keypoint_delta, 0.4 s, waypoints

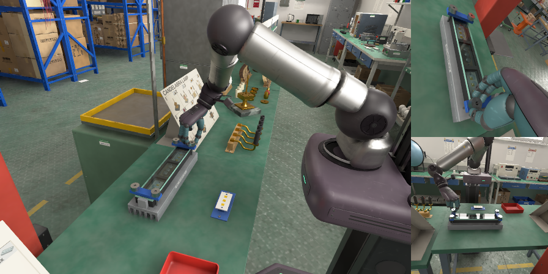R -30 460 779, 0 100 1, -84 1 -54, 17, tips 16 30 124, 24 63 125, 6 62 126, -10 40 61, -21 40 55. Base. Camera 1376, 2 49 87, 100 -4 0

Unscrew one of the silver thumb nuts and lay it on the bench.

R500500502470500499531500493t501519494i499493497m500492496r500501496l500501497 B500500500
